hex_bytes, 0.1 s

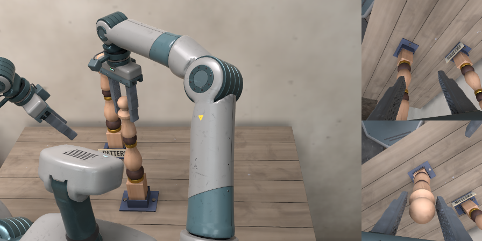R -194 716 1048, 0 100 0, -72 0 69, 56. L -368 744 1023, 41 87 29, -57 0 82, 64. Base. Camera 1075, -3 58 81, 100 5 0

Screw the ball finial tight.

8068127FA7FE80F580908800800800800800800801800800800
